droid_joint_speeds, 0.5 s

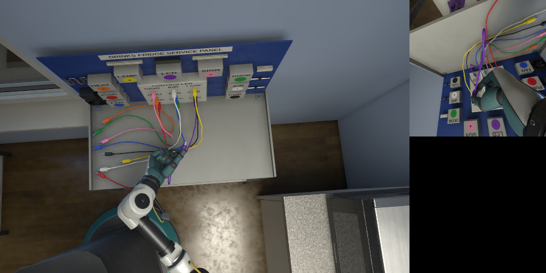R joints -22 37 133 -19 -80 -78, 341 -469 224, 44 -90 1, 44 21 -87, 2, tips 16 34 124, 16 57 125, 7 45 62, -10 43 56, -22 42 51. Torso joints 440. Base. Camera 185 -498 1270, 17 -5 -98, -30 -95 0

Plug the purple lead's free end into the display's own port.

[1.13, -0.35, -0.41, 0.14, -0.53, -1.62, 1.00, -0.003, -0.001, 0.001, 0.000, 0.000, 0.000, 0.000, 0.000, 0.002, 0.000, 0.000, 0.000, 0.000, 0.000, 0.000, 0.000, 0.000, 0.000, 0.000]
